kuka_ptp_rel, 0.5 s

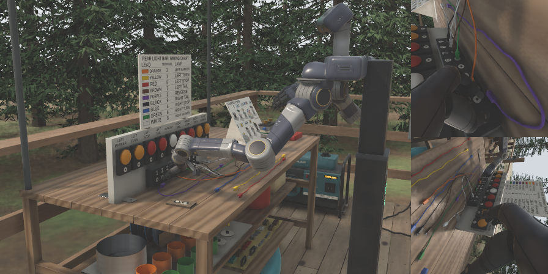R joints 97 63 -53 92 110 -95 -111, 399 -439 289, 71 0 -71, 0 100 0, 96, tips 15 -12 123, 21 106 124, 4 106 125, -13 107 122, -28 104 102. L joints 52 52 -66 57 87 -53 -125, 651 309 52, 72 11 -69, -2 99 15, 12, tips 13 -27 124, 16 -65 126, 6 -44 74, -10 -40 66, -21 -39 60. Torso joints 647. Base. Camera -224 1652 556, 45 -87 -20, -89 -46 0

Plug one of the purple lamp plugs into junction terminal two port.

R: PTP_REL {A1 0.08, A2 -0.02, A3 0.03, A4 0.01, A5 0.04, A6 -0.06, A7 -0.04}
L: PTP_REL {A1 -4.54, A2 3.64, A3 7.54, A4 -20.77, A5 9.32, A6 -9.67, A7 -10.39}
L: GRIP(14.7)
L: SET_thumb({thumb_x 1.8, thumb_y 0.2, thumb_z 0.3})
